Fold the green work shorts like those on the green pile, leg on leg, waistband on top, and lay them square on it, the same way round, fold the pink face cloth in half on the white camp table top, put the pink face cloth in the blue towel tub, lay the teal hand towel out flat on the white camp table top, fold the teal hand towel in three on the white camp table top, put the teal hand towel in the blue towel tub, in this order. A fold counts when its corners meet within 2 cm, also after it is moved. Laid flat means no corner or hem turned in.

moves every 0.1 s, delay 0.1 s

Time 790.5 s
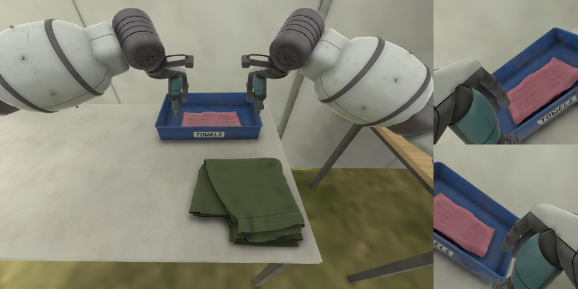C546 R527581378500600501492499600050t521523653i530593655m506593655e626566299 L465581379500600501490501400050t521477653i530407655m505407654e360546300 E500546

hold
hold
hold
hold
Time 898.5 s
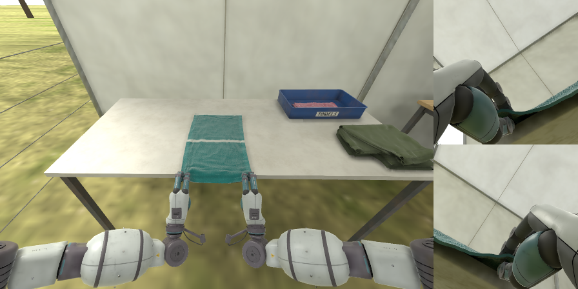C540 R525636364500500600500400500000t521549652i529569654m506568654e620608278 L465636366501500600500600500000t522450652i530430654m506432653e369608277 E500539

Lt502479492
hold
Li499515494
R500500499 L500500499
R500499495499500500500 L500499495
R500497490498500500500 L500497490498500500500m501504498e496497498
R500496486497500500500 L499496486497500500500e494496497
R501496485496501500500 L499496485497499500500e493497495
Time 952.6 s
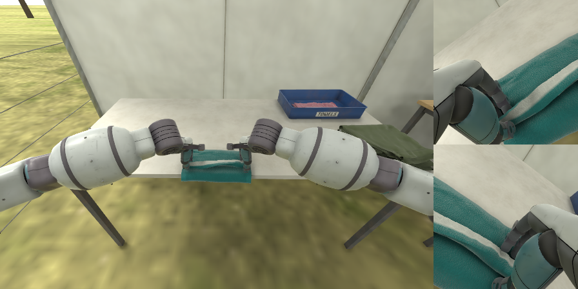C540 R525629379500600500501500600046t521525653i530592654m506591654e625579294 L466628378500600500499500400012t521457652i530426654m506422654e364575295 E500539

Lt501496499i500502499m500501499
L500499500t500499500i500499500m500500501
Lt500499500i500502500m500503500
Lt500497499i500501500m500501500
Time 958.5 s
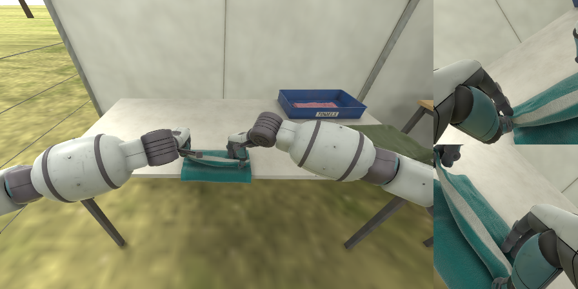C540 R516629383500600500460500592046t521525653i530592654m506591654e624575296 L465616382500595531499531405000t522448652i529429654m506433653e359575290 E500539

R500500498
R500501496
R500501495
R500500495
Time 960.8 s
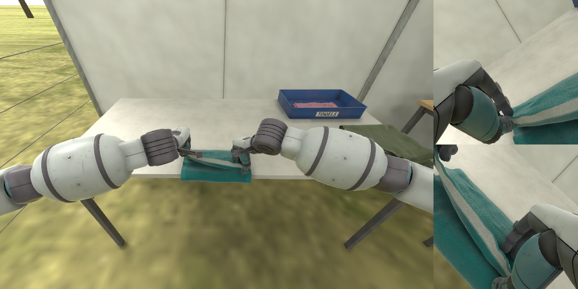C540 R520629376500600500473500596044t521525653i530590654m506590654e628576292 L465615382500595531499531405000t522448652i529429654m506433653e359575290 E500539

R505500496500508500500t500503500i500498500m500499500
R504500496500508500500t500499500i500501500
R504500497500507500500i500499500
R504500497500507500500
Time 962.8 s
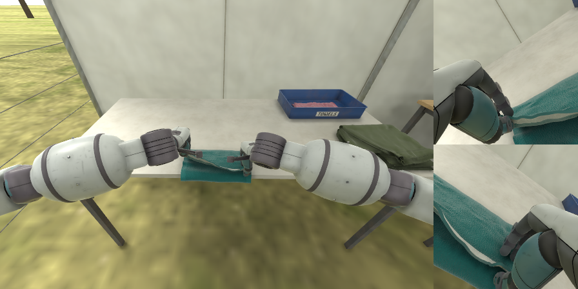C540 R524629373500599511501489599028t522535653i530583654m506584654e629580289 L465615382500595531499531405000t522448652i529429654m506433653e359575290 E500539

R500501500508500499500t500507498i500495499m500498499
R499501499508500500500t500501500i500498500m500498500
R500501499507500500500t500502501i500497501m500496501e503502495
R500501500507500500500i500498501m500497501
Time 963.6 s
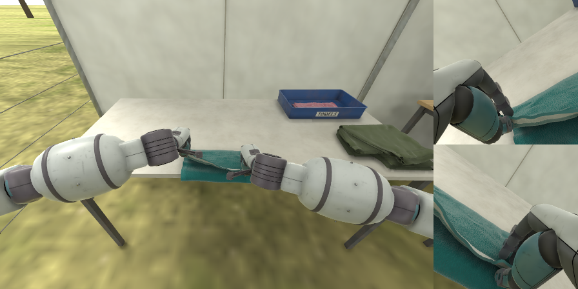C540 R524629373500595531501469595015t522540653i530575655m506576655e631584285 L465615382500595531499531405000t522448652i529429654m506433653e359575290 E500539

R500501499506500500500t500504500i500496500m500495500
R500501499506500500500t500504499i500496499m500498499
R500501500507500500500t500501500i500498500m500499500
R500501500506500500500t500503500i500496500m500496500
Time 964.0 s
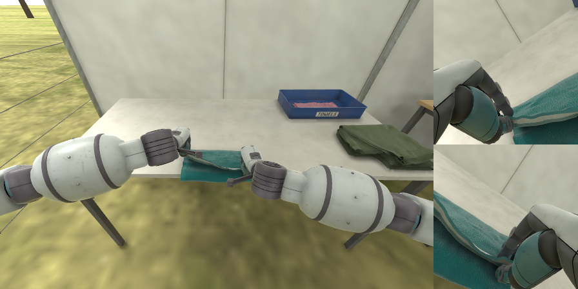C540 R524629373500592539501461592006t522545653i530570654m506571654e631587283 L465615382500595531499531405000t522448652i529429654m506433653e359575290 E500539

R500501499504500500500t499503500i500496500
Rt500504500i500495500m500495500
Rt500505500i500494500m500494500
Rt500506500i500494500m500494500
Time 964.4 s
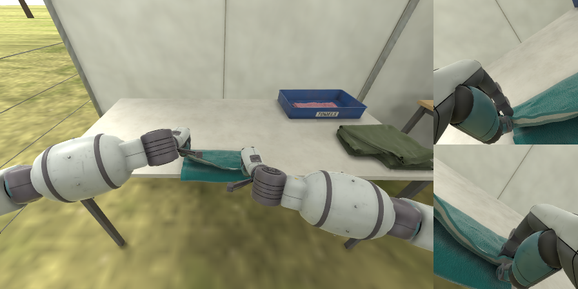C540 R524630373500590544501456590001t522546654i530568655m506567655e632589281 L465615382500595531499531405000t522448652i529429654m506433653e359575290 E500539

Rt500507499i500493498m500494499
Rt500512497i500490497m500496498
Rt501521493i499483494m500493496
Rt503530488i498477491m501490495
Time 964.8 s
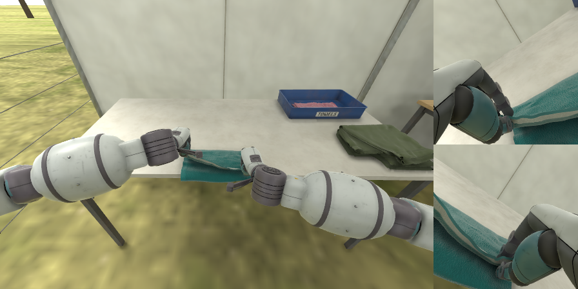C540 R524629373500590544501456590000t522546655i530567656m506564655e632589281 L465615382500595531499531405000t522448652i529429654m506433653e359575290 E500539

hold
hold
Ri492482492
Ri491484493
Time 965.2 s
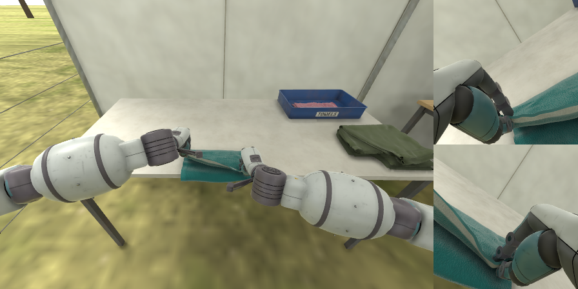C540 R524629373500590544501456590000t522547654i538561655m506561654e632589281 L465615382500595531499531405000t522448652i529429654m506433653e359575290 E500539

hold
hold
Ri498481492
hold
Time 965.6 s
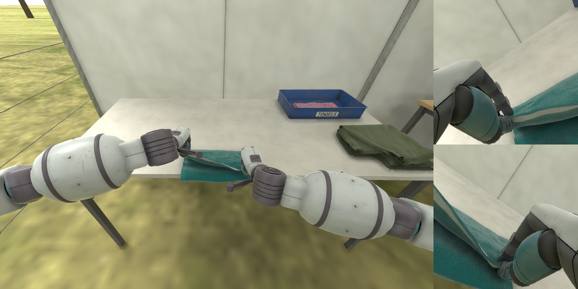C540 R524630373500590544501456590000t519548654i528564655m506561654e632589281 L465615382500595531499531405000t522448652i529429654m506433653e359575290 E500539

hold
hold
hold
hold
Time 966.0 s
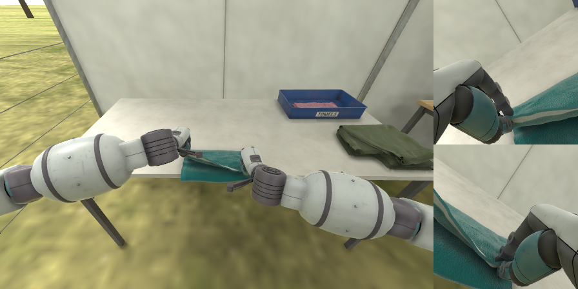C540 R524630373501590544501456590000t521548654i532563655m506561654e632589281 L465615382500595531499531405000t522448652i529429654m506433653e359575290 E500539

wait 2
R500497501 L500499500501500500500
R500493502e501494503 L500498501
R500491503 L500498502501500500500
R500490503 L500497502502500500500
R500490504 L500497502502500500500
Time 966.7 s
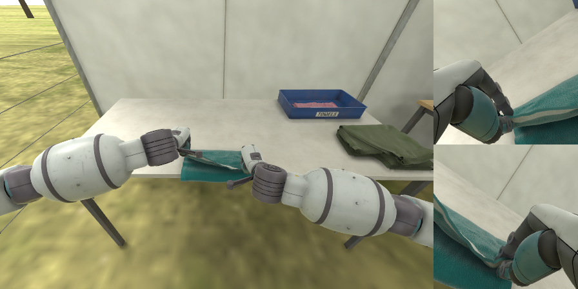C540 R524627374500590544501456590000t521548654i532563655m506561654e632587282 L465615382500595532499532405000t522448652i529429654m506433653e359575290 E500539

R500488505 L500496502502500500500
R500487505 L500496502502500500500
R500487506 L500496503503500500500
R500487507 L500496504i500516494
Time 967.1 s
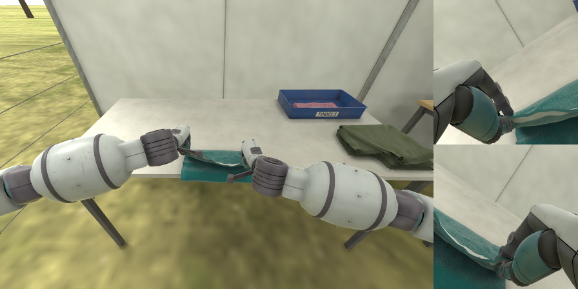C540 R524622375501590544501456590000t521548654i532563655m506561654e632585283 L465613383500594535499535406000t522448652i529429654m506433653e359575290 E500539

R500488507499499500500e500491506 L500496504502500500500
R500488508e500490506 L500496504502501500500m500505498
R500488509e498492506 L500496504502501500500
R500488509 L500496504502500500500
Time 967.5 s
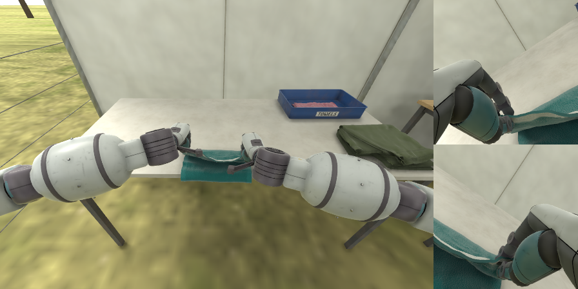C540 R524617378500590543501457590000t521548654i532563655m506561654e632582285 L465611385500593538499538407000t523448652i530430654m506433653e359575290 E500539

R500489510 L500497504502500500500
R501490510 L500496505502500500500
R501491510499500500500 L500496505
R500492509 L500497504501500499500
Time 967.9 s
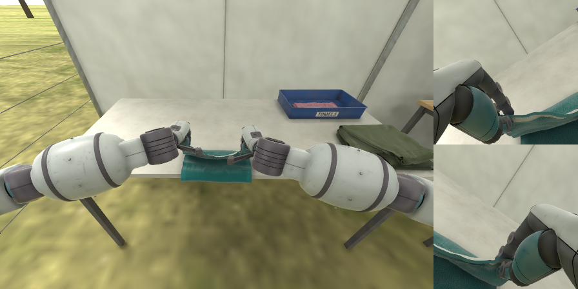C540 R524612383500590543501457590000t521548654i532563655m506561654e631580288 L465610387500592540498540409000t523448652i530430654m506434653e359575290 E500539

R500492509 L500497504502500500500
R500494508 L500498504
R500495507 L500498504501500500500e500496502
R500497504 L500499502
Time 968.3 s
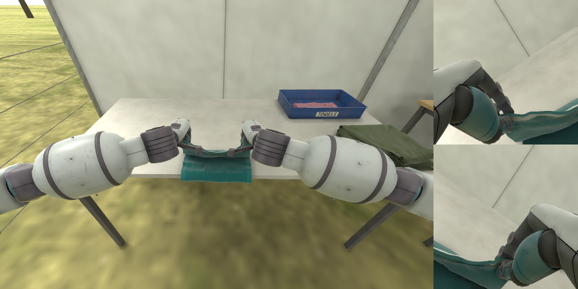C540 R525609387500591542501458591000t521548654i532563655m506561654e630578289 L465609389500591542498542409000t523448652i530430654m506434653e360575290 E500539

hold
hold
hold
hold
hold
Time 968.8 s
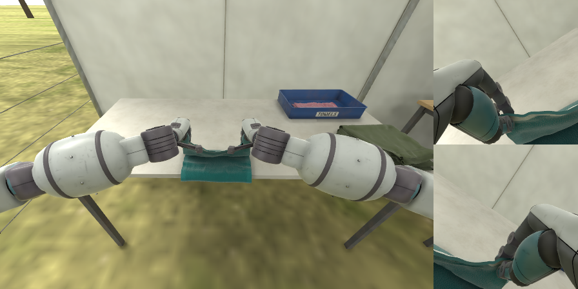C540 R525608388500591542501458591000t521548654i532563655m506561654e629578290 L465608390501591542499542409000t523448652i530430654m506434653e359574291 E500539

R500502497502500500500 L500501497502500500500
R500504493504500500500 L500503494504500500500
R500505491506501500500e503505494 L500505491506500500500
R500505490507501499500 L500505490507500500500
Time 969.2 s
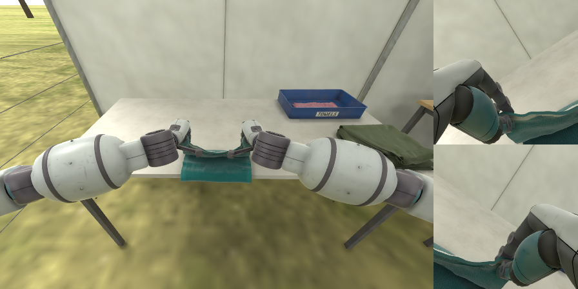C540 R525609386500589546501454589000t521548654i532563655m506561654e630579289 L465609388501589546499546411000t523448652i530430654m506434653e359576290 E500539

R499506489507500499500 L500506489507500500500
R500507489508500500500 L500507489508500500500
R501507489509500500500 L500507489509499500500
R500508487509500500500 L500508488509499500500
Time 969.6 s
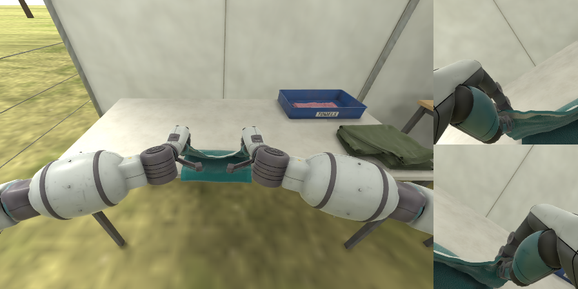C540 R525611382501583556501444583000t521548654i532563655m506561654e631583285 L465611384501583556499556417000t523448652i530430654m506434653e357580285 E500539

R499510487509500500500 L500509487510500500500
R499511487510500500500 L499510487510500500500e496511488
R500511487511500500500 L499511487510500500500
R500511487511500500500e502512489 L500512487510500500500
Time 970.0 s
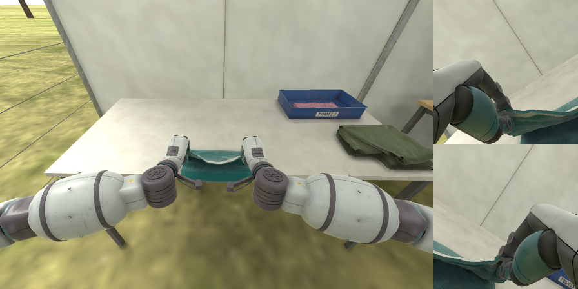C540 R524615377501574567501433574000t521548654i532563655m506561654e633589280 L465614379500574567500567426000t523448652i530430654m506434653e356586280 E500539

R500512487510500500500 L501513487511500500500
R500513487510500499500 L500513487511500500500
R500513488511500499500 L500513488510500500500
R500513489511500500500 L500512489510500500500
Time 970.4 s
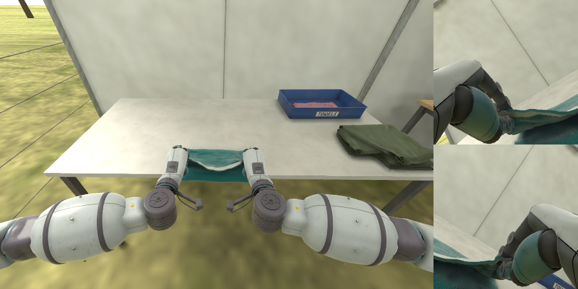C540 R524619371501563577500423563000t521548654i532563655m506561654e633594275 L464619374501563578500578437000t523448652i530429654m506434653e355592275 E500539

R500512490510500500500 L500512490511500500500e502512492
R500512491510500500500 L500512491510500500500
R500512492510500500500 L500512493510500500500
R500511493510500500500e496509495 L500511493509500500500
